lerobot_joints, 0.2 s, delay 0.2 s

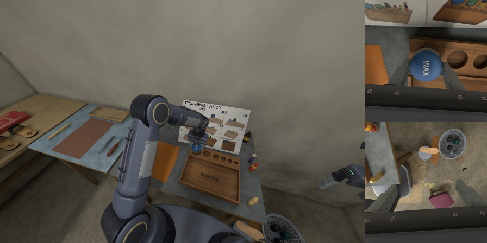R joints 34 2 1 93 -18 74 -29, 336 -472 259, 0 0 -100, 0 -100 0, 110. L joints -22 49 -4 88 -20 51 29, 504 57 78, 0 0 -100, -6 -100 0, 58. Torso joints 502. Base. Camera 52 21 723, 70 20 -69, 27 -96 0
{"right_j1.pos": 33.7, "right_j2.pos": 2.5, "right_j3.pos": 1.2, "right_j4.pos": 93.2, "right_j5.pos": -17.6, "right_j6.pos": 74.0, "right_j7.pos": -29.2, "right_grip.pos": 100, "left_j1.pos": -21.7, "left_j2.pos": 48.9, "left_j3.pos": -4.3, "left_j4.pos": 88.3, "left_j5.pos": -20.5, "left_j6.pos": 51.4, "left_j7.pos": 29.1, "left_grip.pos": 53, "t1.pos": 501.5, "forward.pos": 0.0, "left.pos": 0.0, "turn_left.pos": 0.0}

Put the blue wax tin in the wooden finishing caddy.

{"right_j1.pos": 33.7, "right_j2.pos": 2.5, "right_j3.pos": 1.2, "right_j4.pos": 93.2, "right_j5.pos": -17.5, "right_j6.pos": 74.0, "right_j7.pos": -29.2, "right_grip.pos": 100, "left_j1.pos": -21.9, "left_j2.pos": 49.4, "left_j3.pos": -4.2, "left_j4.pos": 88.2, "left_j5.pos": -20.4, "left_j6.pos": 51.0, "left_j7.pos": 29.5, "left_grip.pos": 48, "t1.pos": 501.6, "forward.pos": -0.2, "left.pos": 0.2, "turn_left.pos": 0.0}
